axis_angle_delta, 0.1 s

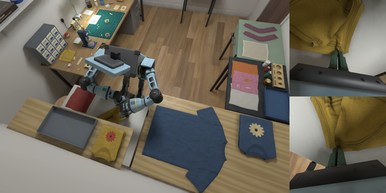R 414 60 16, 0 0 -100, 71 -70 -1, 4. L 518 161 17, 0 0 -100, -70 71 0, 5. Base. Camera 891 562 1382, -41 -20 -89, -30 95 -7

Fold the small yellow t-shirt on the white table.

right position: 0.0 0.0 -0.1; rotation: -0.26 0.94 0.23 0.2; gripper: 0.5
left position: 0.0 0.0 -0.2; rotation: 0.64 0.76 -0.09 0.2; gripper: 0.6
base: 0.0 0.0 0.0
